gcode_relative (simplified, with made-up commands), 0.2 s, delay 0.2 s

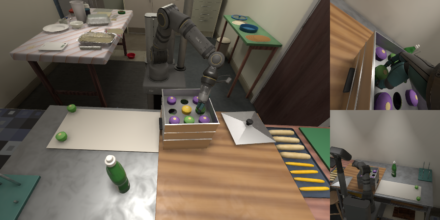R 474 215 1057, 0 0 -100, 88 -47 0, 27, tips 13 12 104, 13 65 105, 5 38 54. Base. Camera 959 38 1554, -69 2 -73, -2 100 4

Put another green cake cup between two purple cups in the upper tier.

G91 G1 X0.0 Y0.0 Z0.0 A0.0 B0.0 C0.0 S36.3
M100 (thumb) 0.0 -3.9 0.0
M100 (index) 0.0 5.0 0.0
